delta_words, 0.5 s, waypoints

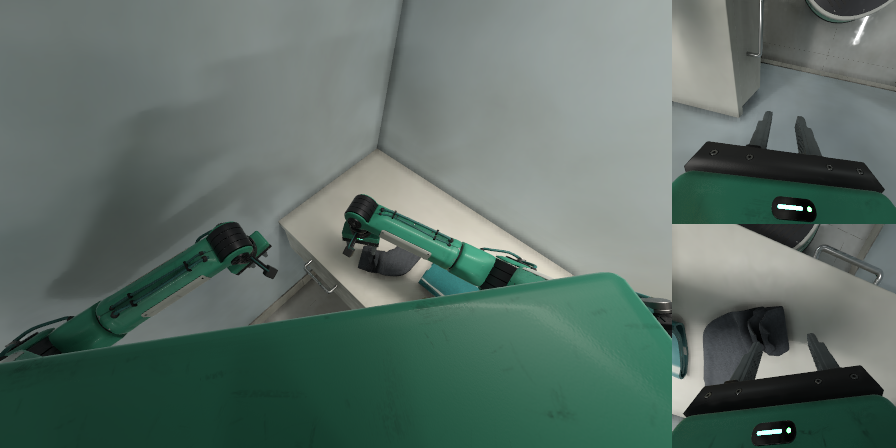R 87 746 366, 10 99 -3, -96 10 26, 67. L -228 669 295, -3 97 26, -72 16 -67, 34. Base. Camera 1610, 0 85 53, 100 0 0

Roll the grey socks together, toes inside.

R right 13 down 44 near 2 tipright 1 close 12 L right 0 tipaway 0 B500500500
